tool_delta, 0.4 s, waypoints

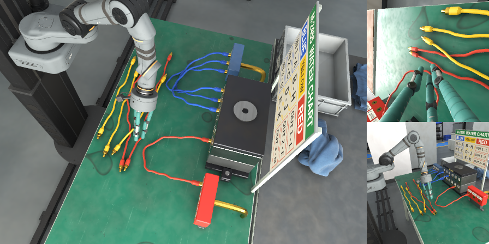R -129 1013 482, -16 85 -50, -70 26 67, 24. Base. Camera 1081, 5 88 48, 100 -6 0

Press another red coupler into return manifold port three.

R505499508500500500500 B500500500
